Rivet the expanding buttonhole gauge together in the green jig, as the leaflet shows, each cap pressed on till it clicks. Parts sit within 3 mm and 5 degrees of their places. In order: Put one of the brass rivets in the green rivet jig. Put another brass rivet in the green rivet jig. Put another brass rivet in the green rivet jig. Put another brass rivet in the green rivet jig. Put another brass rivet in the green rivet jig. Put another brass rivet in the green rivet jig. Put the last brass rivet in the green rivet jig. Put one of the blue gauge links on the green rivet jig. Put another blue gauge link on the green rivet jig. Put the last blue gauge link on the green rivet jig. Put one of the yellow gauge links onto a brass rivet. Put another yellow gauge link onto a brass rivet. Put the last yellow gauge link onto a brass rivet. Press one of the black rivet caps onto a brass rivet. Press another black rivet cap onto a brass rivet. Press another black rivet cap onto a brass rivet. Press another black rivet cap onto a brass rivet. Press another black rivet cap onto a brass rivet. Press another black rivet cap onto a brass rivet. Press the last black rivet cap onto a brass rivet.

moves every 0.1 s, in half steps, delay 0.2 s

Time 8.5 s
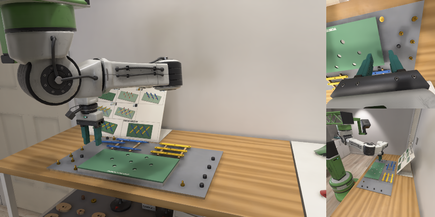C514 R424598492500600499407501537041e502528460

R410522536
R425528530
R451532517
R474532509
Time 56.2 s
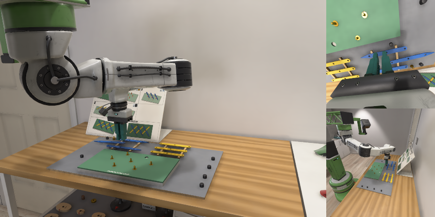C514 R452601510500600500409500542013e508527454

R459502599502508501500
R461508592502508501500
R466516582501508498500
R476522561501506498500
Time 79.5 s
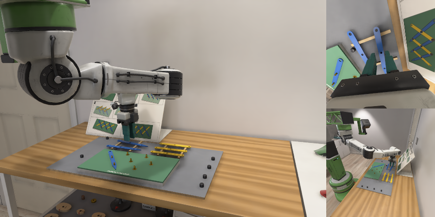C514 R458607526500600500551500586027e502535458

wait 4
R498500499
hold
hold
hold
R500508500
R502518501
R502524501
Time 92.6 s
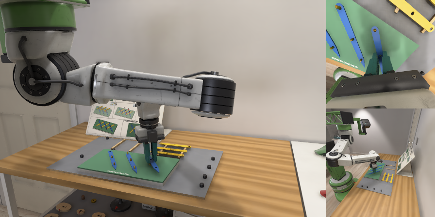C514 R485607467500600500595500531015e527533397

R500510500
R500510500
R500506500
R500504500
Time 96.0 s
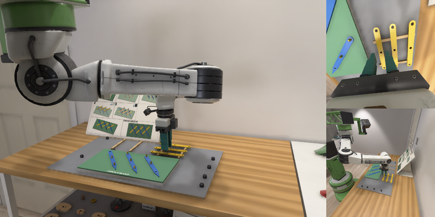C514 R500606494500600499538501592027e525530418

hold
hold
hold
R501508498
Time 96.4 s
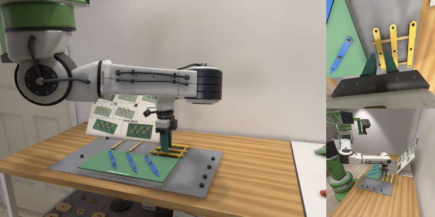C514 R500607494501600500537500593027e525530418

R501518498
R501524498
R500520500
R500514500
R500508500
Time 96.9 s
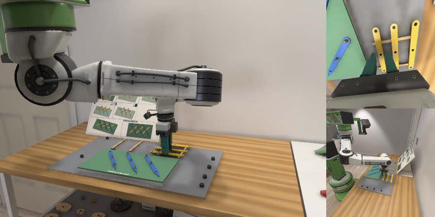C514 R500610494501600500537500593027e525532418

hold
hold
hold
R500498500502500501473
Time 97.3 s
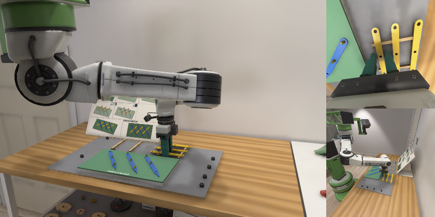C514 R500613494501600500537500593027e524533418

hold
hold
hold
hold
hold
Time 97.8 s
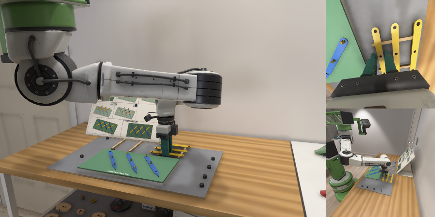C514 R500612494500600501537499593025e525533418

R500492500
R500480500
R498464499500496500500
R495454494499486502500
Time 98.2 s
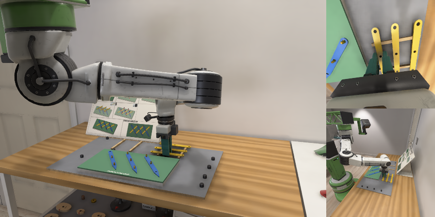C514 R500612494500600501537499593015e525533418

R488454479497472500500e506480485
R478464459498458499500e508480471
R468478445500450500500
R465488438500446500500
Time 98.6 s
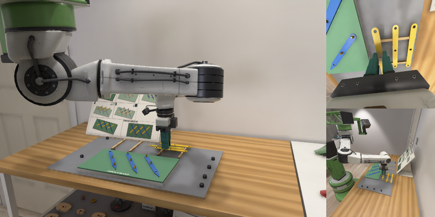C514 R499604492500600500528500596015e526528416

R464496437499446502500
R464500437499446502500
R466506441499448502500
R468510448500454500500
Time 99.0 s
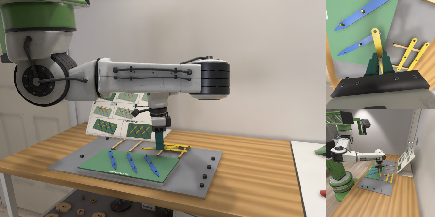C514 R492601480500600500490500600015e527525407

R475514460500464500500
R484518471500476500500
R492516484500488500500
R496512492
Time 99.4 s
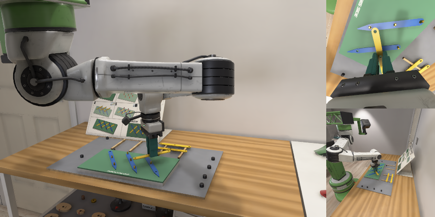C514 R486603469500600500459500591015e528524401

R498506499
R500502500
hold
hold
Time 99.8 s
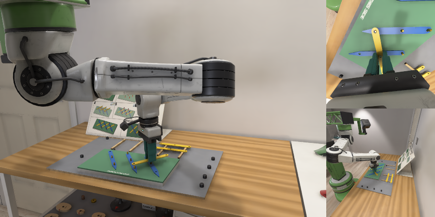C514 R485606467500600500454500589015e528525400

R500500500500498500500
R500504500
R500508500
R500508500
R500508500
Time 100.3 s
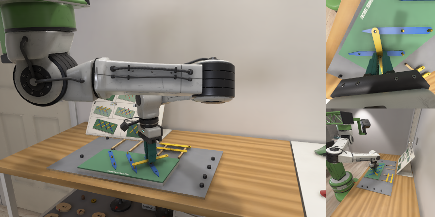C514 R485606467500600500453500588015e528525400

R500508500
R500508500
R500508500
R500506500
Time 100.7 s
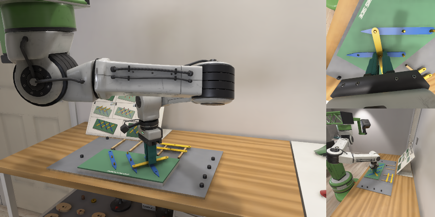C514 R485608467500600500453500588015e528526400

hold
R500500500
hold
hold
R500500500500500500512
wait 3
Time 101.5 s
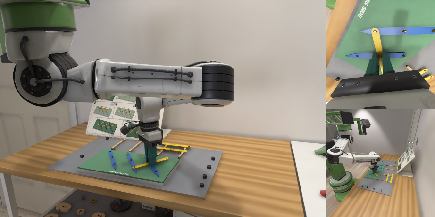C514 R485609467500600500453500588015e528527400

hold
hold
R498492499
R500478500
